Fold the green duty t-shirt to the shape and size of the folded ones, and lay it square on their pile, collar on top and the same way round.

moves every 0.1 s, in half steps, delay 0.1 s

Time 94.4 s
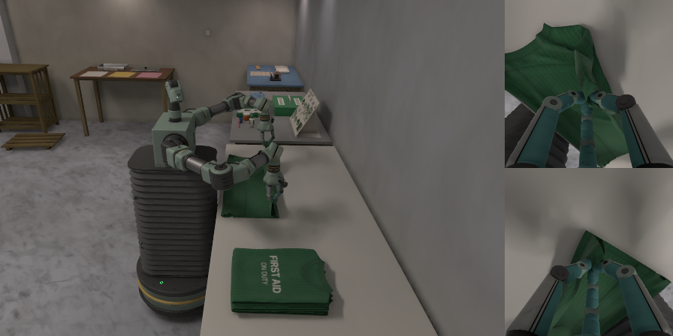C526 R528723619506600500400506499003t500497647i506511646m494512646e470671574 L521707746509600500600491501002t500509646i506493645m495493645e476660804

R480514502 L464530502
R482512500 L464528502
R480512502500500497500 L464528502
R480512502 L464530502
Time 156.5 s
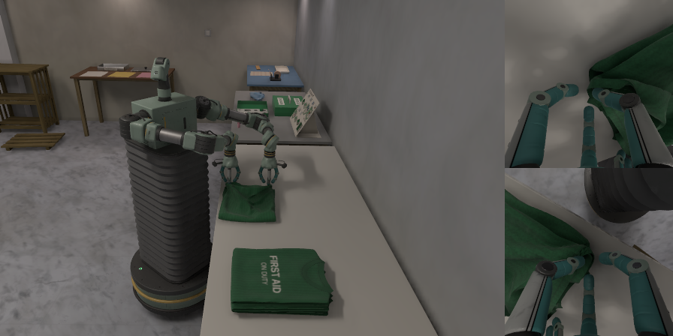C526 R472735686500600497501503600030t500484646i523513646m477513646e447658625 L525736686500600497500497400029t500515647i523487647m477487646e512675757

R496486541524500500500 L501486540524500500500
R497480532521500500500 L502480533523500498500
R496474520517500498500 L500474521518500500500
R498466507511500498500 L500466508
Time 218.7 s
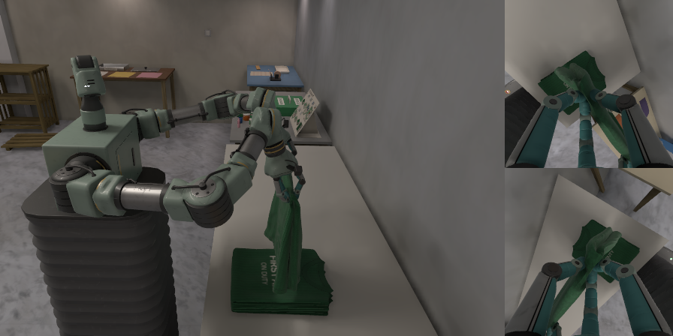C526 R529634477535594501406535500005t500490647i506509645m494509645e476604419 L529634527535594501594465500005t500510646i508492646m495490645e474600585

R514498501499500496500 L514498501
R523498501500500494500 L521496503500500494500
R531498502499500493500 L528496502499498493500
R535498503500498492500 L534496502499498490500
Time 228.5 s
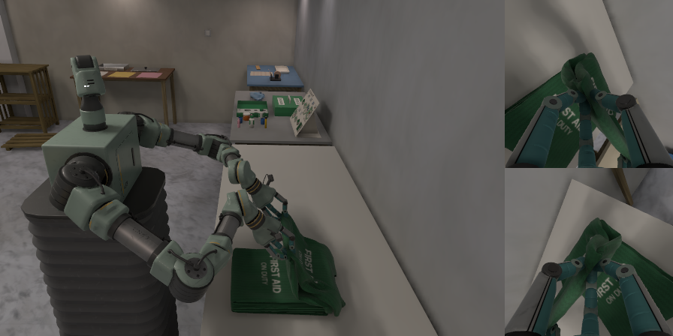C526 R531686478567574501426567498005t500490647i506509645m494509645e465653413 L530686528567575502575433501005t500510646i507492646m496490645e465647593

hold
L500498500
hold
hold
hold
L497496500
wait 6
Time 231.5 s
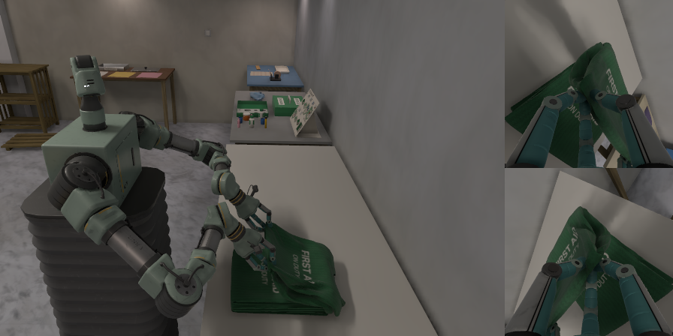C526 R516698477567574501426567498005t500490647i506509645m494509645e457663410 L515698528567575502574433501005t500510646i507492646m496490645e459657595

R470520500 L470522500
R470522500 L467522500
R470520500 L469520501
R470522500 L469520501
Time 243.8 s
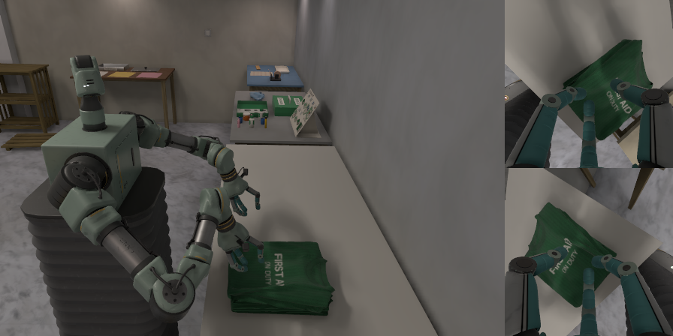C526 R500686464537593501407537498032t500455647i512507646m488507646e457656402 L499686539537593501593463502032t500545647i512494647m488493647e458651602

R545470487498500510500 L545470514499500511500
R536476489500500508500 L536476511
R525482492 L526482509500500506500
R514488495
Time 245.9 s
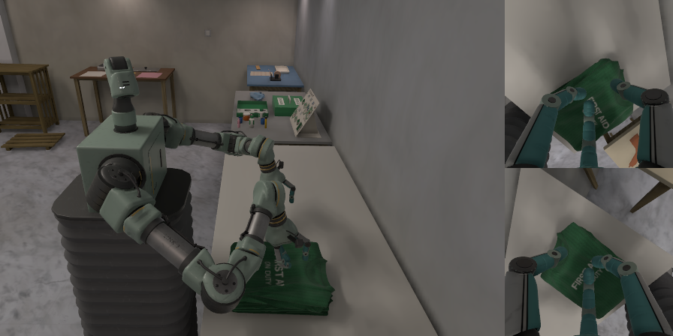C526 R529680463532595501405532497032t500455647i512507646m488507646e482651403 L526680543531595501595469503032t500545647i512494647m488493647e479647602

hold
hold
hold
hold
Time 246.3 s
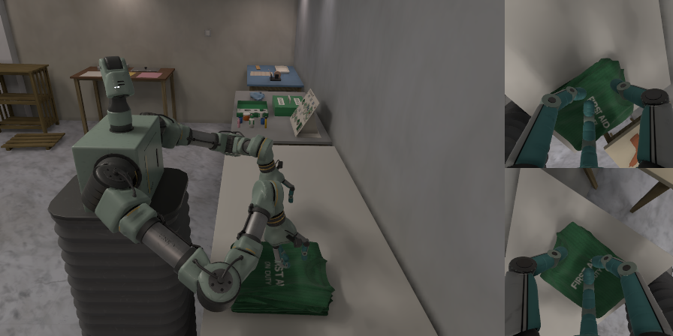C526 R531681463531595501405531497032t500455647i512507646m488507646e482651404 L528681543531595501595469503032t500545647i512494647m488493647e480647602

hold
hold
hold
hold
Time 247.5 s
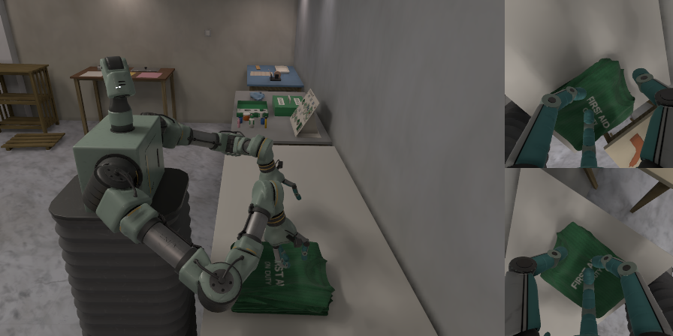C526 R530681463531595501405531497032t500455647i512507646m488507646e482651404 L527681543531595501595469503079t500582643i512494647m459477652e480647602

Lt500510497m478487496
Lt500509497m478487494
Lt500509496m478488491
Lt500509495m479488489
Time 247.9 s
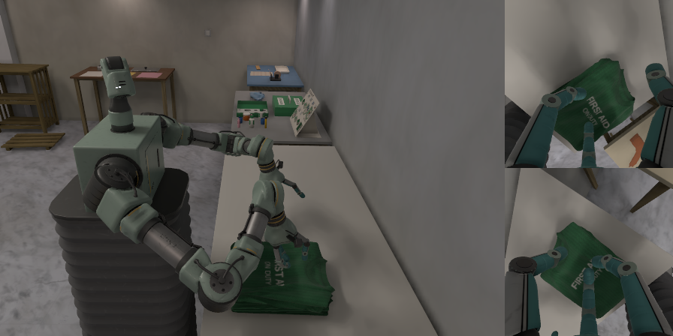C526 R530681463531595501405531497032t500455647i512507646m488507646e482651404 L527681543531595501595469503108t500595639i512494647m432461648e479647602

Lt500509495m480489487
Lt500508495m485491489
Lt500507496
Rt500479500m490506499 Lt500505496
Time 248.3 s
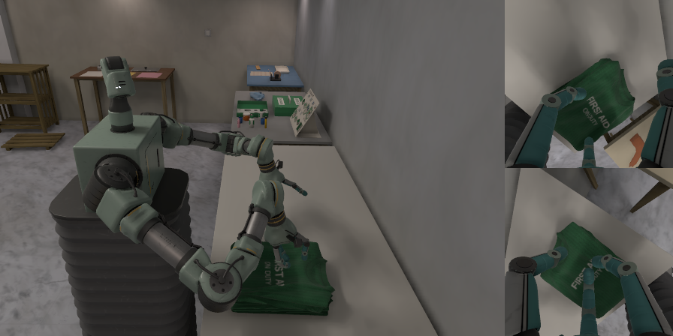C526 R530681463531595501405531497032t500455647i512507646m488507646e482651404 L527681543531595501595469503132t500606633i512494647m410448634e479647602

Rt500483501m487508502 Lt500502498
Rt500475497m479512506
Rt500476494m479512504 Lt500498501
Rt500479494m478513502
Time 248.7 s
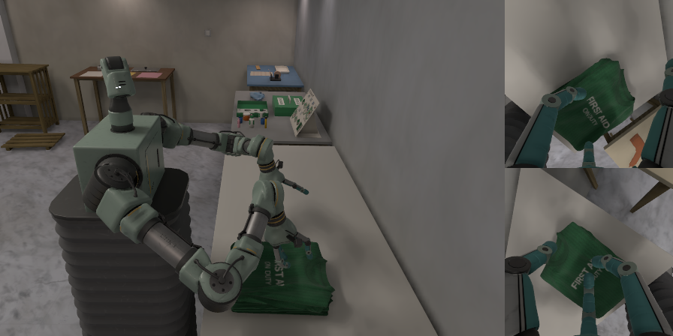C526 R530681463531595501405531497060t500432646i512507646m472516650e482651404 L527681543531595501595469503136t500609630i512494647m408447633e479647602

Rt500486496m478513500 Lt500497502
Rt500491498m478513498 Lt500498501
Rt500492498m478513496 Lt500499500
Rt500493498m478513493
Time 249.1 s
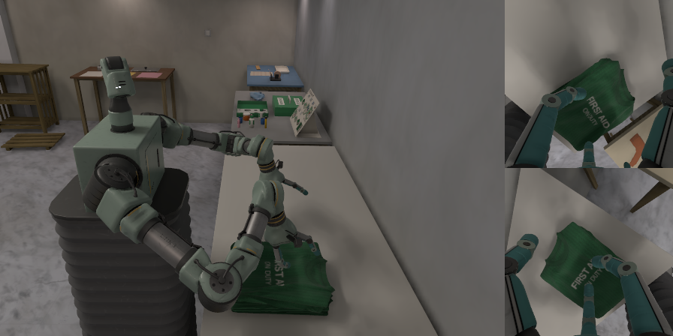C526 R530681463531595501405531497093t500412641i512507646m446531650e482651404 L527681543531595501595469503134t500606632i512494647m408447632e479647602

Rt500492497m478512491
Rt500492497m479512489
Rt500493497m482510490
Rt500493496m487507492
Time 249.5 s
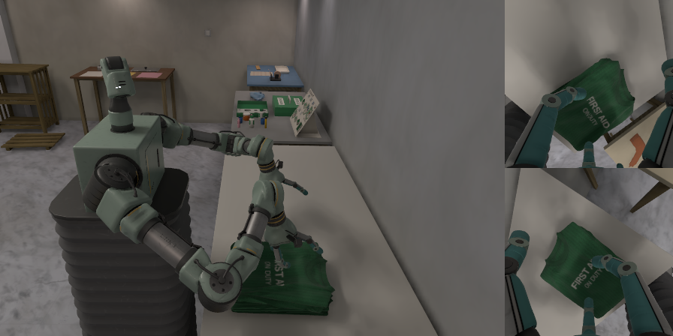C526 R530681463531595501405531497120t500402637i512507646m421546640e482651404 L527681543531595501595469503134t500606632i512494647m408447632e479647602

Rt500493495m491505494
Rt500493495m494504495 L497498500
R497506500e501512504 L497506500e502512496
R497520500t500497498e501526504 L497520500e502526496
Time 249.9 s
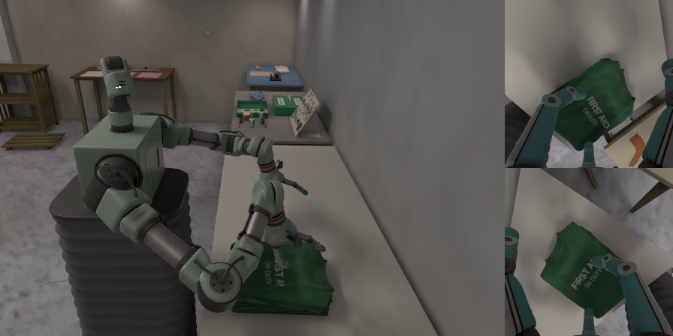C526 R530681463531595501405531497134t500394632i512507646m409552633e482651404 L527681543531595501595469503134t500606632i512494647m408447632e479647602

R497540500t500499499e498546504 L497540500e500546494
R497558500t500501500e497562505 L497556500e498560494
R497560500e497564505 L497560500e499564496
R497556500t500501501e498562504 L497558500e500562497
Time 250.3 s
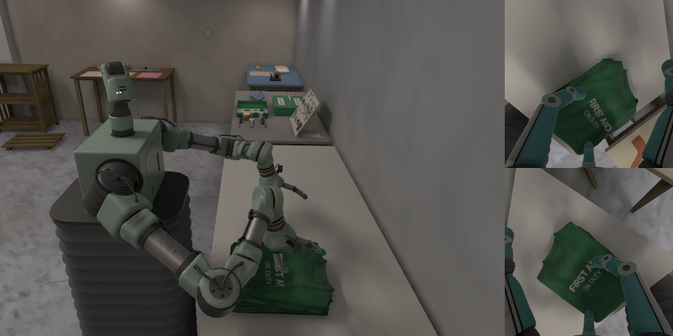C526 R530688463531595501405531497136t500393631i512507646m408553632e481660404 L527688543531595501595469503134t500606632i512494647m408447632e479655602

R497552500e501558504 L497554500e502560496
R497550500e503558503 L497552500e502558496
R497546500e505552503 L497546500e503554497
R497532500e507540502 L497532500e506540498
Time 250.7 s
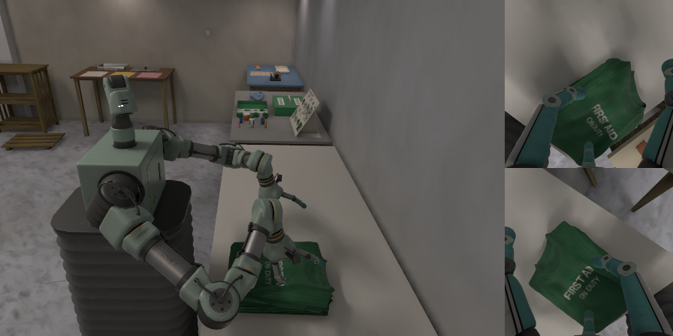C526 R530698463531595501405531497135t500393632i512507646m408553632e482669404 L527697543531595501595469503134t500606632i512494647m408447632e479664602

hold
hold
hold
L497498500
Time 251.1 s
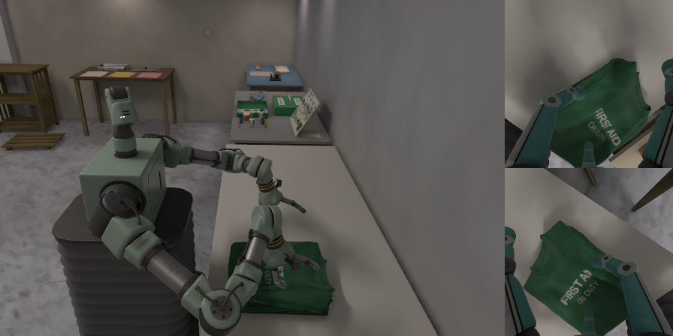C526 R530701463531595501405531497135t500393632i512507646m408553632e482671404 L527701543531595501595469503134t500606632i512494647m408447632e480667602

hold
R499500501
hold
R499500496503496500500 L500498506497504500500
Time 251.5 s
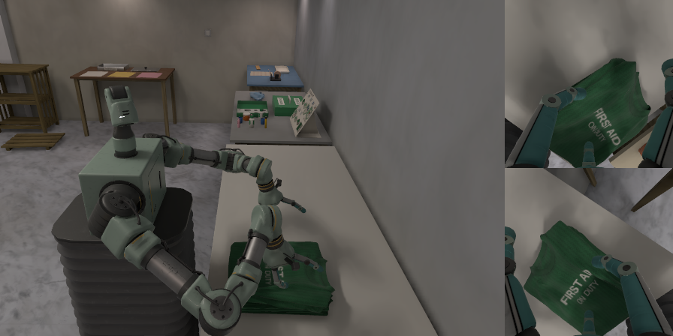C526 R530701463531595501405531497135t500393632i512507646m408553632e482671404 L527701543531595501595469503134t500606632i512494647m408447632e480667602

R499498490504492502500 L499498511496508501500
R501498480508488503500 L502498520491512502500
R503498473512482505500 L506500524486518505500
R508500466518478505500 L509500532483524507500
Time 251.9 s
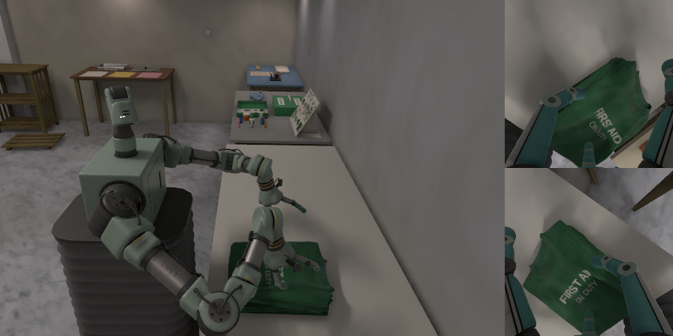C526 R530701461530595505405530494135t500393632i512507646m408553632e480673402 L527701544530595497595470499134t500606632i512494647m408447632e477669604

R512502462521472508500 L515502535480528507500
R516502464524470508500 L516502534477532507500
R519504467524468508500 L521504532477532507500
R521506473524468508500 L524506527475534508500
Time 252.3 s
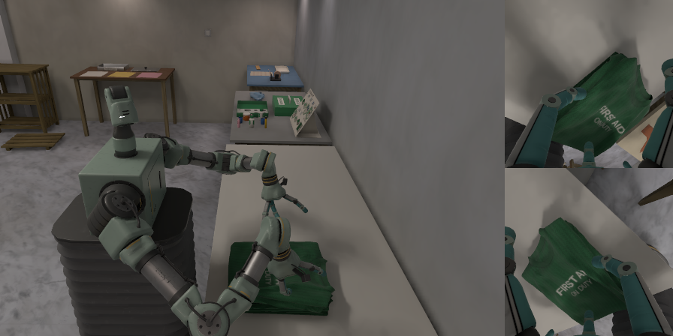C526 R532702456523595520405527483135t500393632i512507646m408553632e475677398 L530701549524595482596473488134t500606632i512494647m408447632e471673608

R524508476524468508500 L526508523475534508500
R527508479524468508500e504516520 L527510519475534508500
R528510483524468508500 L527510516475532508500
R529512488524468508500 L529512512475532508500
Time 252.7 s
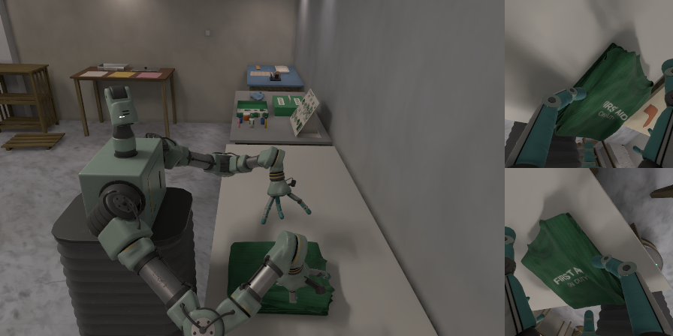C526 R536703452513593536408525469135t500393632i512507646m408553632e474680400 L534703553514593465593476474134t500606632i512494647m408447632e471676607

R530512492524468508500 L531514510477532507500
R530516495519474507500 L532518506481528506500
R531524499514480504500 L534524502486520505500
R534540505 L536538495491512502500e527516444
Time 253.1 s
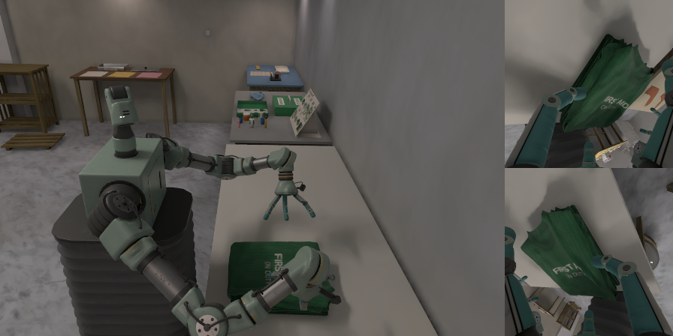C526 R541706452501588548413525457135t500393632i512507646m408553632e478679405 L539706554503588452589476461134t500606632i512494647m408447632e474676603

R539554511503494500500 L539554490e525522438
R537564515 L538564485
R536564516 L536566484
R529556514 L529556485
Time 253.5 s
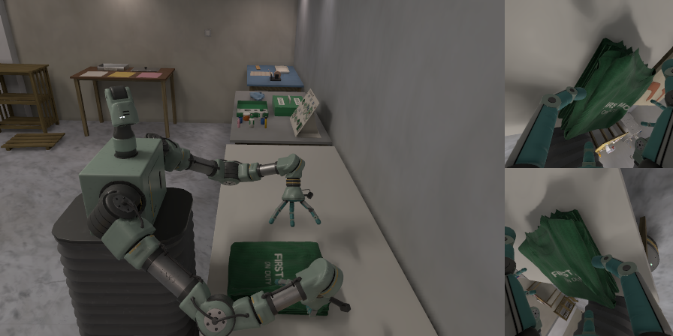C526 R548714453499586550415525455135t500393632i512507646m408553632e481682413 L546714552501586449588475459134t500606632i512494647m408447632e478680594

R522544513 L521544487
R511526509 L512526492
R504512504 L504512496
hold
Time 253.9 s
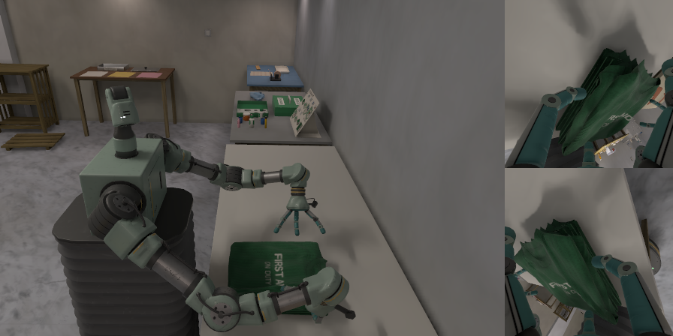C526 R552722455499587550415525454135t500393632i512507646m408553632e483682418 L549722551501586450588475459134t500606632i512494647m408447632e479681589

hold
hold
R497500503 L497498497
R497504503 L498498494
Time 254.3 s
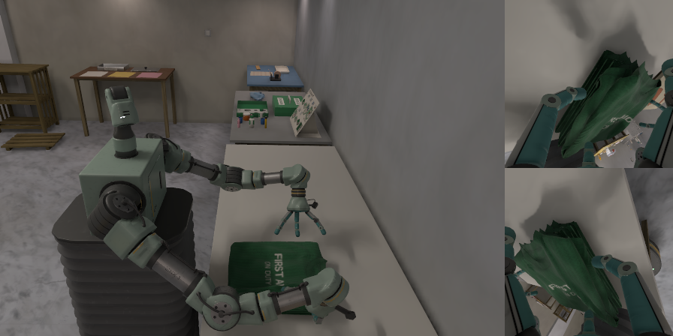C526 R552722455499587550415525454135t500393632i512507646m408553632e483682418 L550722551501587450588475459134t500606632i512494647m408447632e479681589

R497510505 L496500490
R497516508 L495502486
R497518511 L497502481
R496520514 L497502479
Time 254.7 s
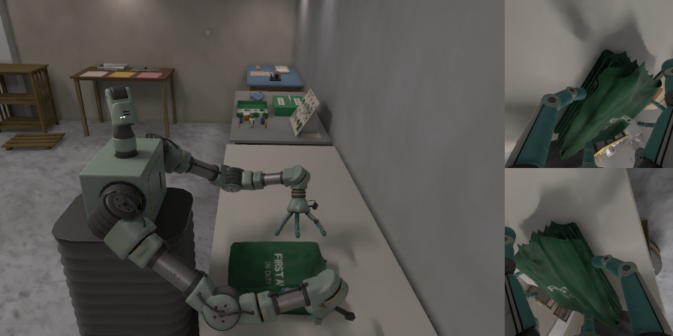C526 R552725456499587550415525455135t500393632i512507646m408553632e482684419 L550723549501587450588475459134t500606632i512494647m408447632e479682588

R498516518 L497502476
R497510521 L497502473
R496504522 L496502471
R496500522 L497500473
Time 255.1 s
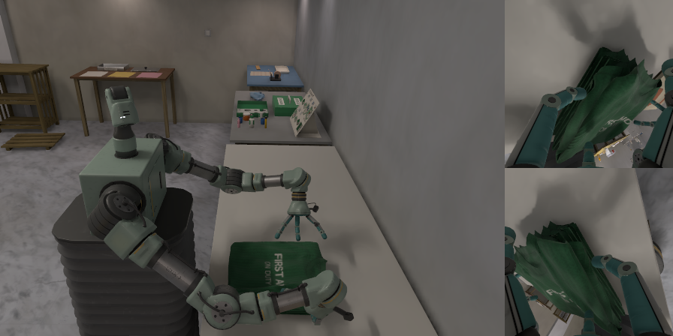C526 R552727459499587550415525454135t500393632i512507646m408553632e482685421 L550723544501587450588475459134t500606632i512494647m408447632e480682586

R496498525 L496500474
R497498524 L497498479
R496498520 L497498481
R498496515 L498498486
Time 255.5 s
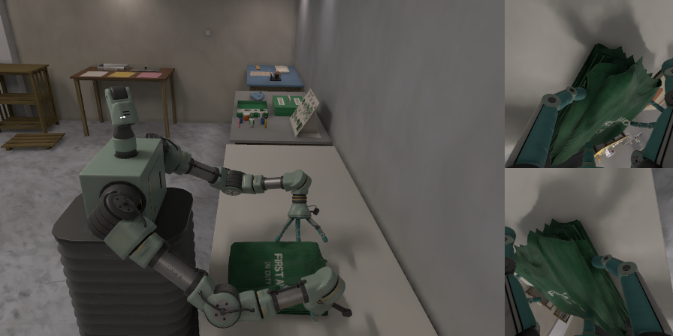C526 R552728463499587550415525455135t500393632i512507646m408553632e483685423 L550724541501587450588475459134t500606632i512494647m408447632e480683584

hold
R497496505
hold
hold
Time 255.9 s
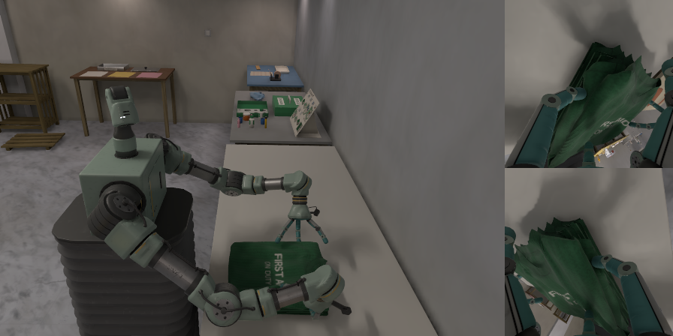C526 R552728464499587550415525455135t500393632i512507646m408553632e483685424 L550724540501587450588475459134t500606632i512494647m408447632e480683583

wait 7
R496496501 L496496498
R497496505 L496498496
R497494508 L496498493
R498494513 L496500490
R498492515 L498498489
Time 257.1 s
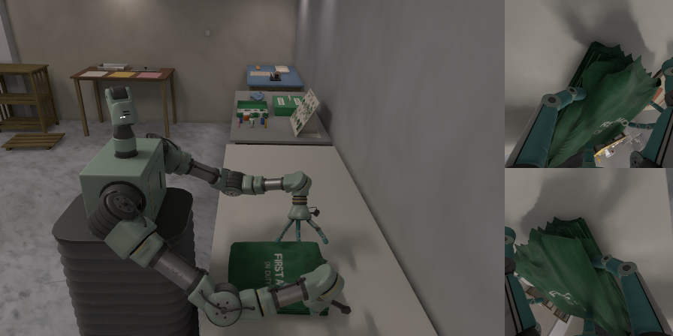C526 R552727465499587550415525454135t500393632i512507646m408553632e483686424 L550724539501587450588475459134t500606632i512494647m408447632e480683583

R496492520 L498498486
R496490520 L497498484
R496490522 L497498484
R497490521 L497498481
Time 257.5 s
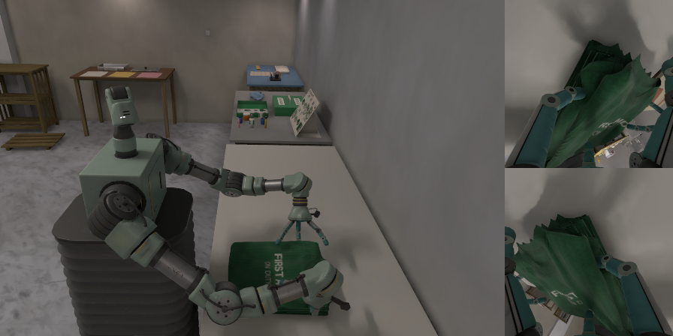C526 R552726468499587550415525454136t500393632i513507647m408553632e483686426 L550724537501587450588475459135t500606632i513493647m408447632e481683582

R496490522 L497498479
R497492524 L497498476
R497492524 L496500474
R497494524 L496502474
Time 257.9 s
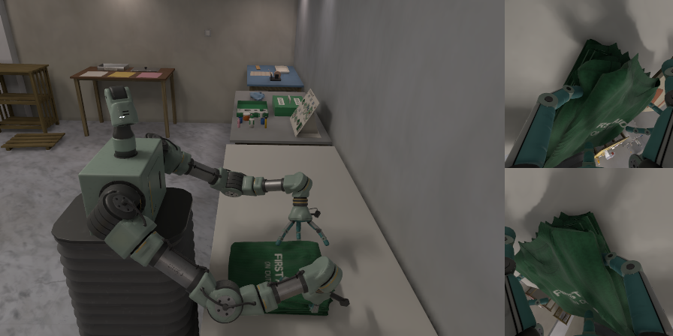C526 R551725470499587549414525454141t500393632i520511649m408553632e484685427 L550723536502587451588475459139t500606632i517490648m408447632e481683581

R497496521 L496504474
hold
hold
Li492505498
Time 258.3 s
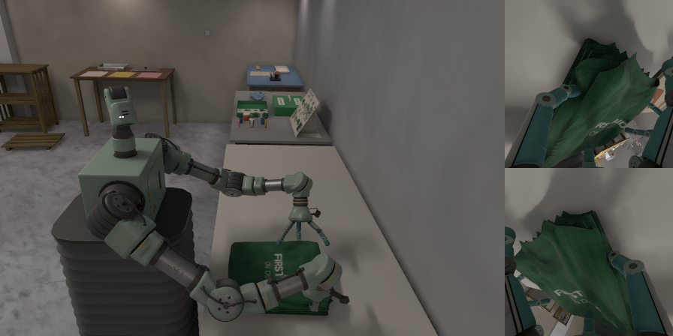C526 R552724471499588548414524454142t500393632i523513649m408553632e484685427 L550723535502588452588476459141t500606631i520488649m408447632e482683580

hold
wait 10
R497500505 L494506490
R496498496i489493497 L495504497
R498496491 L494500500
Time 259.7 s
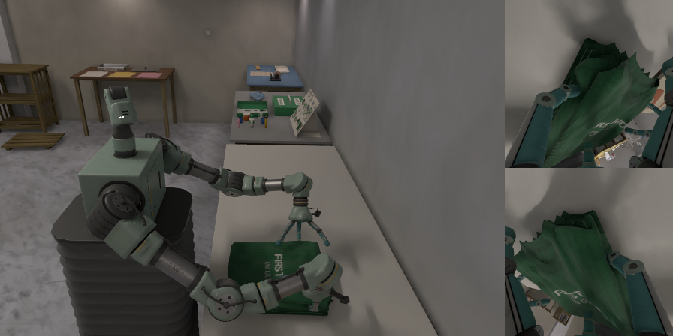C526 R552725471499588548415524454142t500393632i522513649m408553632e484685427 L550723535501588452588476458140t500606631i519489649m408447632e482683581

R496494493 L494496500
R496486501 L495492494
R495484507 L495490491
R495484510 L495490494
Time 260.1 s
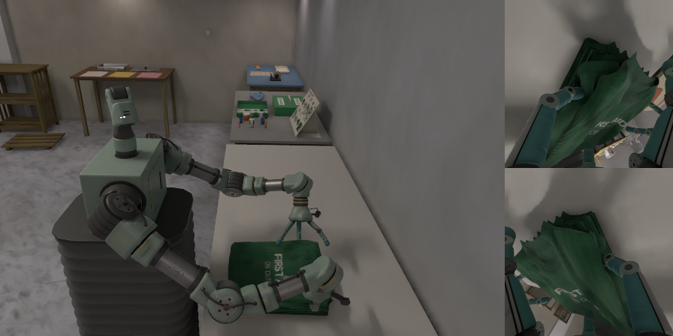C526 R552724470499587550414525455137t500393632i515508648m408553632e484685426 L550723535501587450588475459135t500606631i513492647m408447632e481683581

hold
hold
hold
hold
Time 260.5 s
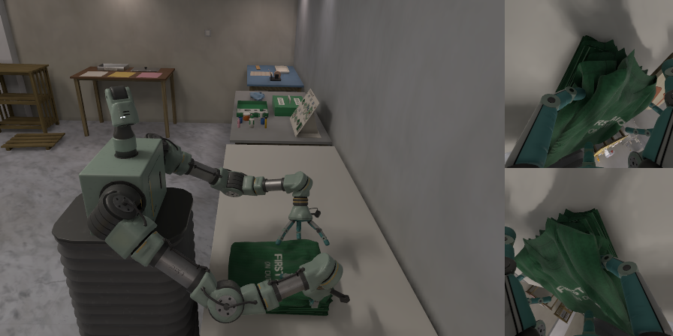C526 R551723471499587550415525454136t500394632i513507647m408553632e484684426 L550722535501587450588475459134t500606632i512493647m408447632e481683581

hold
R497496505 L498496494
R498496510 L498496491
R496496514 L498496486
R496496517 L498496486
R496496517 L497498484
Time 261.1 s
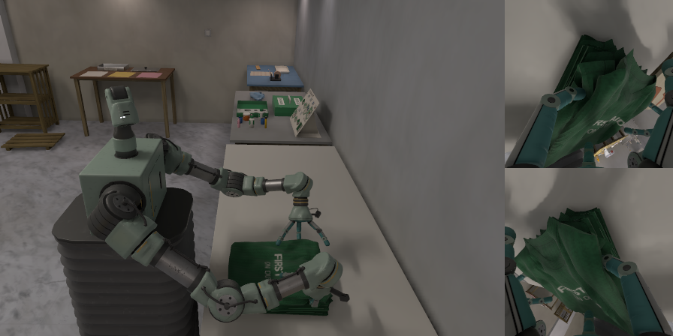C526 R551722472499587550415525454136t500394632i513507647m408553632e484685427 L550722533501587450588475459134t500606632i512493647m408447632e482683580

R496496517 L497496487
L496496490
hold
hold
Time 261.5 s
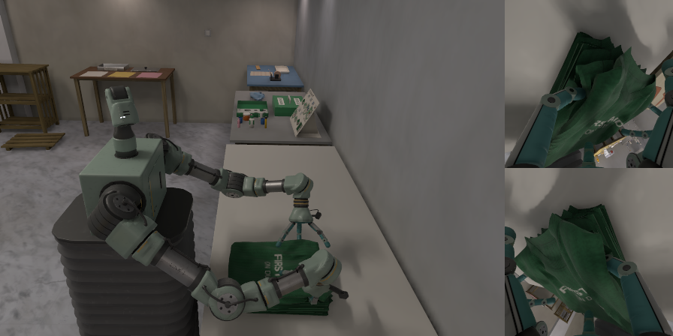C526 R551722475499587550415525455136t500394632i512507647m408553632e484685428 L550722531501587450588475459134t500606632i512493647m408447632e482683579

hold
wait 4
R497498497 L497498505
R498496491 L497496508
R497496484 L498496515
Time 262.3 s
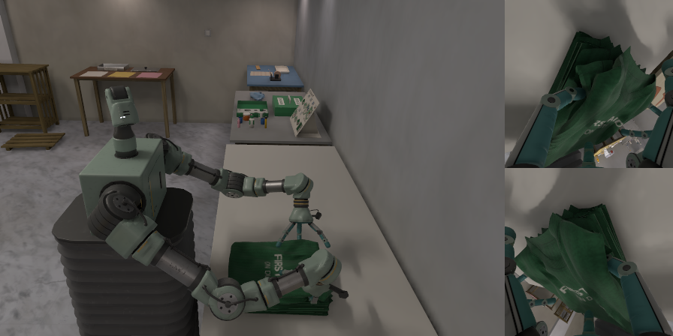C526 R551722474499587550415525454135t500394632i512507647m408553632e484685428 L550722531501587450588475459134t500606632i512493647m408447632e482683579

R497494479 L497494521
R497494473 L497494527
R496494469 L497494532
R496494466e500496494 L497494535
